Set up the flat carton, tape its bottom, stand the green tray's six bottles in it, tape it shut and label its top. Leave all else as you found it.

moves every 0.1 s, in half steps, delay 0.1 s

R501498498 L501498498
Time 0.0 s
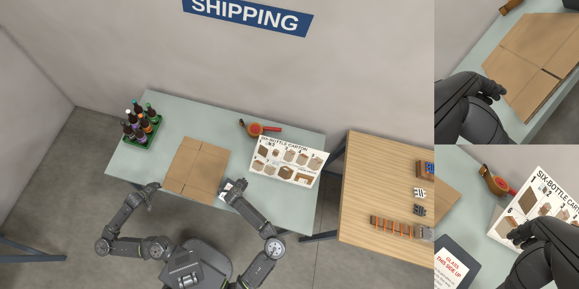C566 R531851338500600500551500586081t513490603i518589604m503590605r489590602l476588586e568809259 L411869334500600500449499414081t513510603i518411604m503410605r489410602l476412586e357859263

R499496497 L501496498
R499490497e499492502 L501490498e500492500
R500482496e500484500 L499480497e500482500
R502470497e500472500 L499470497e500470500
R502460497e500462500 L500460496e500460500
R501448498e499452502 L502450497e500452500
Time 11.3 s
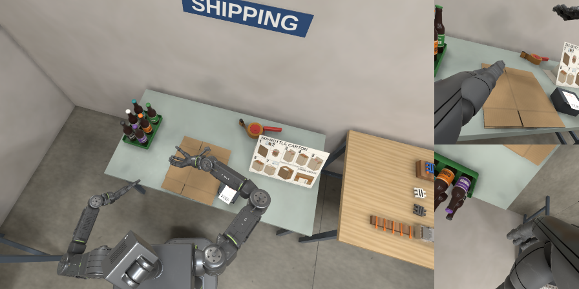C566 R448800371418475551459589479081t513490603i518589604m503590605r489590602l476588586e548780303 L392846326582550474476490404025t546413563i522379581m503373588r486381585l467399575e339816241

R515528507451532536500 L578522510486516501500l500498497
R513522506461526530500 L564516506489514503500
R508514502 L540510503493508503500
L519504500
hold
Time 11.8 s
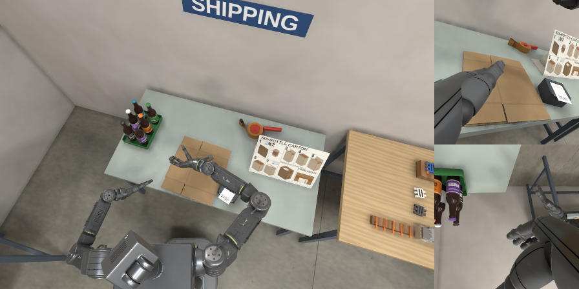C566 R451805374435477572437570465081t513490603i518589604m503590605r489590602l476588586e548785300 L405850327579547462466482408025t546413563i522379581m503373588r486381585l467399574e344820250

R500500496
hold
hold
hold
L501498498
R500496496 L502498497r500501500
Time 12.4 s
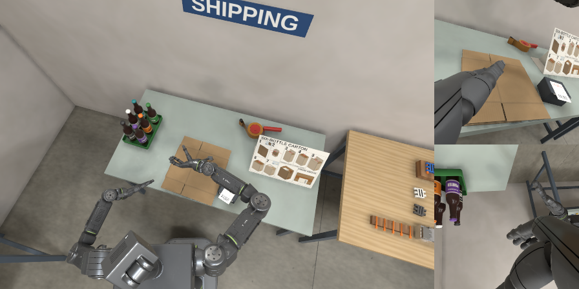C566 R451805374436477573436568465081t513490603i518589604m503590605r489590602l476588586e549785300 L406850327579547462466481408025t546413563i522379581m503373588r486381585l467399574e344820251

Lr499498497
hold
hold
R504508500484510511500 L524504498496506502500
R510518503470520522500 L548510498492512505500r500497496l500501500
R513528506458528531500 L569516497489516507500
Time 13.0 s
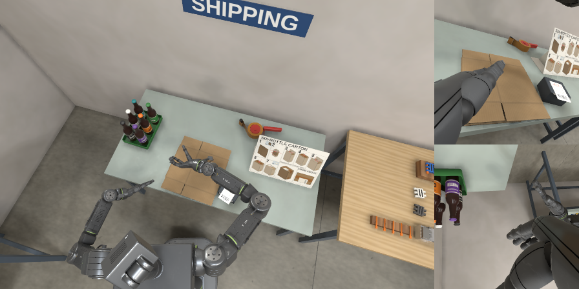C566 R451805373436477573436568465081t513490603i518589604m503590605r489590602l476588586e549785300 L406850327579547462466481408025t546413563i522379581m503373588r485381586l467398574e344820251

R516532508453532535500 L578518495488518509500
R516532508452534537500 L580520492490520513500l499497496
R515534507451534538500 L580520487491520515500
R515536507452536537500 L580522483493520519500
R515536507452536537500 L578522479494520522500
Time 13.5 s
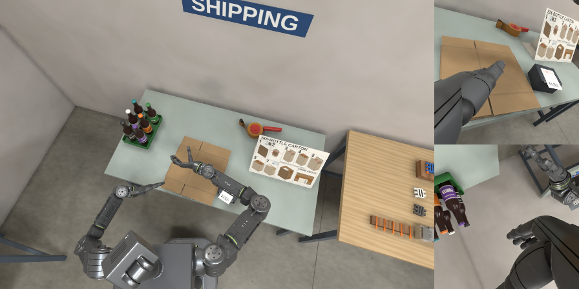C566 R455811376457490590416540464081t513490603i518589604m503590605r489590602l476588586e549789298 L420854326571549449457472414025t546413563i522379581m503373588r485381585l467400575e350823260

R515538507452536537500 L574522477496520523500
R515538507452536537500 L570522477499520525500
R515542507452536537500 L565524474501520526500r500501500
R515544507454536538500 L560524473504518528500r500498497e525498543
R515546507454538538500 L554526472506518529500e517490545
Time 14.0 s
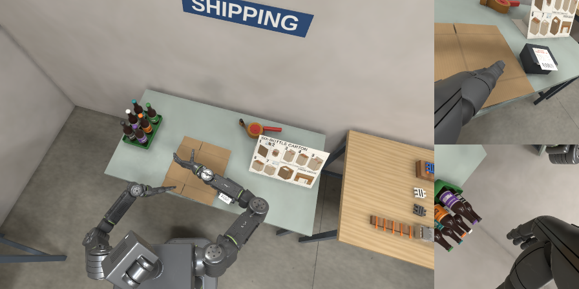C566 R458820378479513597403508478081t513490603i518589604m503590605r489590602l476588586e547794296 L434859322555556438451462421025t546413563i522379581m503373588r486381586l467399574e357825268

R515546507454538538500 L547526472509516528500e516490543
R516546505455540536500 L543526472510516527500e519494535
R514548504455540536500 L538528472512514526500e520494533
R512552503457542537500 L534528471512514526500e517492534
R512554503458542535500 L531530472515512525500e517494529
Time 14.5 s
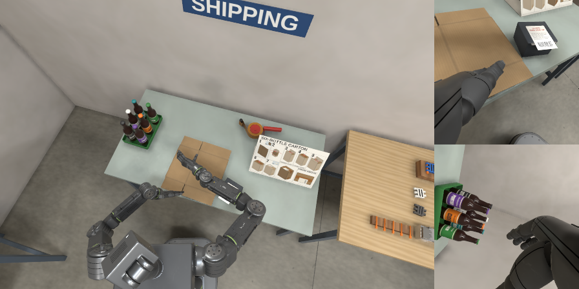C566 R462829380497539592402481505081t513490603i518589604m503590605r489590602l476588586e544801295 L443864317537568436450457425025t546413563i522379581m503373588r486381586l467398574e361824275

R514556504458544535500 L525530473515512525500
R515558502458544535500 L523530474518512525500
R514560499458544535500 L519532476519512523500l500501500
R514560499459546534500 L517532475521512524500e521502515
R511562497460546532500 L516532477522512522500e516496519
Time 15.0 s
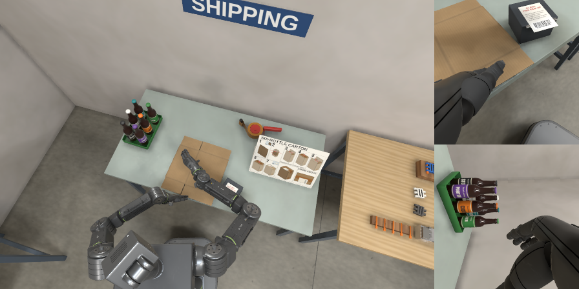C566 R465841380509564576415465539081t513490603i518589604m503590605r489590602l476588586e539808293 L447871313519579441451456425025t546413563i522379581m503372588r486381585l467399574e364824279

R511566497460548532500 L512534479522512522500l500497496e515496518
R511568497462548533500 L510534480523512521500m500499498e517500510
R512570496463550531500 L507534481524512519500
R511574493464550529500 L505534480524512519500m500498497
R510576492464552529500 L502534480526512518500m500498497
